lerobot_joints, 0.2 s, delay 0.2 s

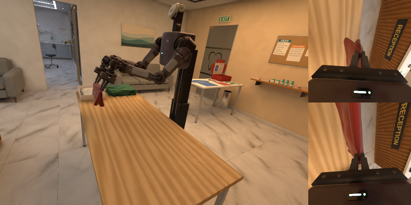R joints 33 5 -12 72 -39 -73 -49, 678 -131 1073, 45 7 -89, 88 13 46, 8. L joints 30 -5 -31 74 36 -79 93, 648 65 1072, 45 6 -89, 88 14 46, 8. Torso joints 943. Base. Camera 711 1190 1423, -38 -85 -36, -92 37 11
{"right_j1.pos": 33.4, "right_j2.pos": 5.5, "right_j3.pos": -11.8, "right_j4.pos": 72.3, "right_j5.pos": -39.0, "right_j6.pos": -72.8, "right_j7.pos": -48.6, "right_grip.pos": 7, "left_j1.pos": 30.5, "left_j2.pos": -5.5, "left_j3.pos": -30.8, "left_j4.pos": 73.7, "left_j5.pos": 36.5, "left_j6.pos": -79.4, "left_j7.pos": 93.1, "left_grip.pos": 7, "t1.pos": 943.2, "forward.pos": 0.0, "left.pos": 0.0, "turn_left.pos": 0.0}

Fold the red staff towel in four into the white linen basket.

{"right_j1.pos": 33.2, "right_j2.pos": 5.6, "right_j3.pos": -11.7, "right_j4.pos": 72.6, "right_j5.pos": -39.2, "right_j6.pos": -72.7, "right_j7.pos": -48.7, "right_grip.pos": 0, "left_j1.pos": 30.5, "left_j2.pos": -5.4, "left_j3.pos": -31.1, "left_j4.pos": 73.9, "left_j5.pos": 36.8, "left_j6.pos": -79.4, "left_j7.pos": 93.4, "left_grip.pos": 0, "t1.pos": 943.2, "forward.pos": 12.3, "left.pos": -70.9, "turn_left.pos": 0.0}
